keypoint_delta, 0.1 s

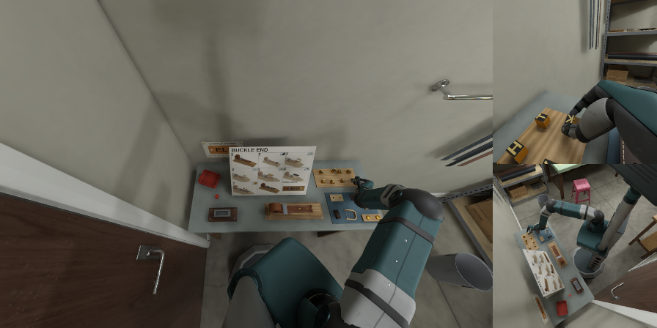R 635 871 397, -6 71 70, 100 0 8, 9, tips 16 30 124, 15 63 126, 6 44 69. Base. Head 55 60. Camera 904, 0 87 50, 100 0 0

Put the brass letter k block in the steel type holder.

R498504497512493508495493506t500504499i501496499m500500500 E499500
